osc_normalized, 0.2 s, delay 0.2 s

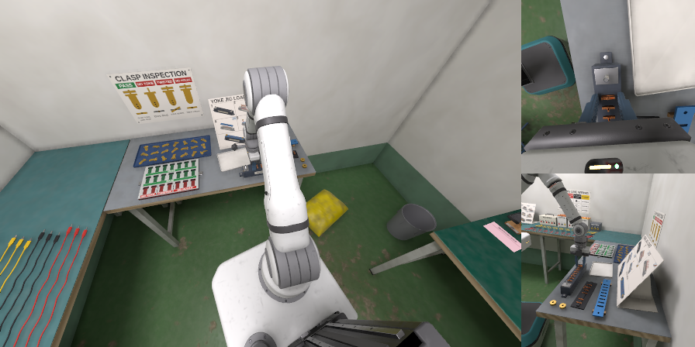R 583 -125 62, 0 1 -100, 98 -20 0, 35. Camera -7 116 766, 57 -28 -77, -44 -90 0

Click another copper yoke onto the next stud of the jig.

[0.048, -0.123, 0.099, -0.006, -0.010, -0.028, 0.37]
